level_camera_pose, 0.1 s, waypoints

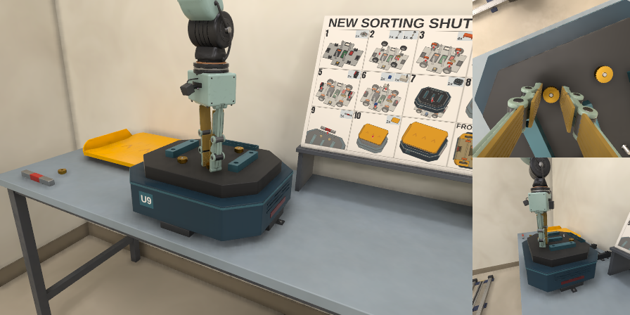R -61 321 848, 0 100 0, -54 0 84, 36. Base. Camera 510, 1 34 94, 100 -3 0
R485580462500600500446500584036 B500500500

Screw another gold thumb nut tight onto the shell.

R485580462500600500420500560036
